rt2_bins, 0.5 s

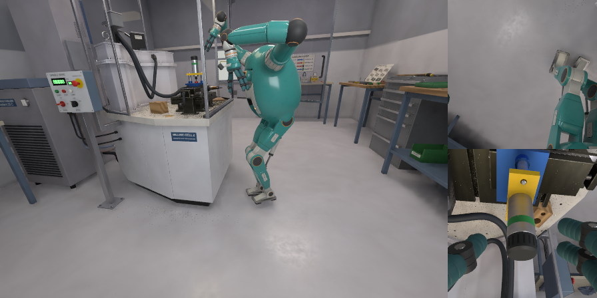R 374 -268 1260, 49 -11 -86, 24 97 1, 62, tips 0 -40 146, 12 39 147, -12 39 147. L 322 374 1000, -15 7 -99, 28 -95 -11, 126, tips 0 75 145, 12 -74 147, -12 -74 147. Base. Camera 588 1336 1067, -17 -91 -37, -98 20 -4

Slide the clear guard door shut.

0 128 128 128 128 128 128 128 128 128 128 128 128 128 128 128 128 128 128 128 128 128 128 0 128 128 128 128 128 128 128 128 128 114 190 100
